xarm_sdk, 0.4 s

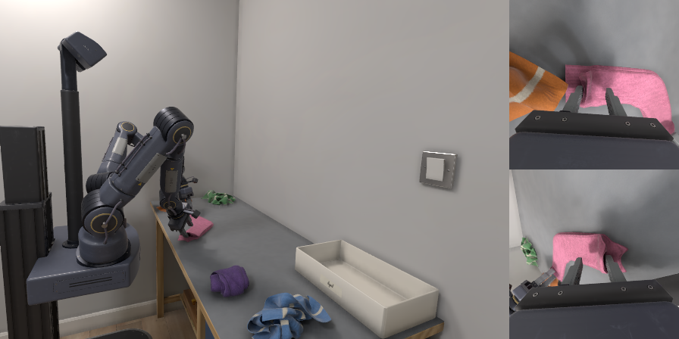R 369 3 796, 42 49 -76, -51 -57 -64, 44. L 439 285 790, 20 -21 -96, 27 -93 26, 44. Base. Camera 87 -1167 1231, 44 89 -14, 90 -44 4
right.set_servo_cartesian([368.7, 2.8, 796.2, -139.9, 0.3, -41.5])
right.set_gripper_position(338)
left.set_servo_cartesian([438.8, 285.2, 789.7, 164.9, -7.3, 18.0])
left.set_gripper_position(336)
base.move(0.0, 0.0, 0.0)

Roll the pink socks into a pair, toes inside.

right.set_servo_cartesian([361.8, -5.2, 801.6, -139.7, 0.3, -41.5])
left.set_servo_cartesian([436.2, 294.3, 801.9, 164.8, -7.7, 17.5])
left.set_gripper_position(421)
base.move(-0.1, -0.2, 0.0)
